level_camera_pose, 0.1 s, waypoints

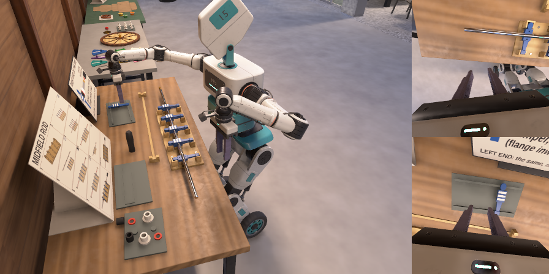R -510 890 1623, 1 100 0, -31 1 95, 44. L 56 807 1000, 0 100 0, -48 0 88, 44. Base. Camera 994, -1 59 81, 100 2 0
R372723656501600500469501595044 L514702500500600500452500588044 B500500500

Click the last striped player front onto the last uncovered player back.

R360725668500600500473500596044
